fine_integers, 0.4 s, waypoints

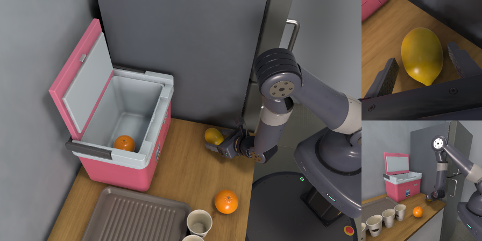R 336 -301 32, 19 -79 -59, -97 -23 -1, 75. Camera 809 231 1090, -31 -51 -80, -85 52 -1
33591,-30121,3246,18718,-14880,9607,7494

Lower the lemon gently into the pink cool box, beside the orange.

33840,-31042,2600,18725,-14877,9611,7494
